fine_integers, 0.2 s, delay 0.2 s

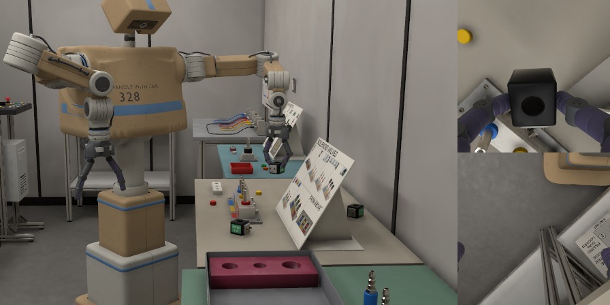R 298 -302 1017, 1 0 -100, 0 100 0, 126, tips 0 -74 146, 0 74 147. L 340 420 1000, 1 1 -100, 99 16 2, 36, tips 0 26 145, 0 -26 146. Base. Camera 1664 -1132 1426, -70 69 -19, 70 71 1
29772,-30243,101735,-13,31362,-51,12610,0,-7441,14611,0,7365,14673,34019,42035,100041,20383,23840,260,3560,0,2594,14538,0,-2627,14611,0,0,0

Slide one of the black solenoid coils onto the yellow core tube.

29826,-30313,101721,-14,31349,-32,12610,0,-7436,14613,0,7360,14675,32888,31238,102857,26846,16323,29,2104,0,453,13767,0,442,13373,-4,4,1
